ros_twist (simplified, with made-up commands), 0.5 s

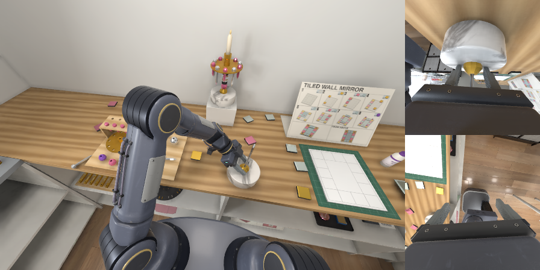R 118 -485 1192, 0 0 -100, -98 -21 0, 110. L 394 -129 918, -19 -70 -69, 97 -26 0, 52. Base. Head 8 49. Camera 48 9 1505, 65 9 -75, 14 -99 0

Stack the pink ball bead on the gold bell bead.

right_twist: {linear: {x: 0.000, y: 0.000, z: 0.000}, angular: {x: 0.00, y: 0.00, z: 0.00}}
right_gripper: {position: 0.110}
left_twist: {linear: {x: 0.019, y: 0.075, z: 0.063}, angular: {x: 0.04, y: -0.02, z: -0.06}}
left_gripper: {position: 0.052}
cmd_vel: {linear: {x: 0.000, y: 0.000}, angular: {z: 0.000}}
head: {pan: 0.00, tilt: 0.00}
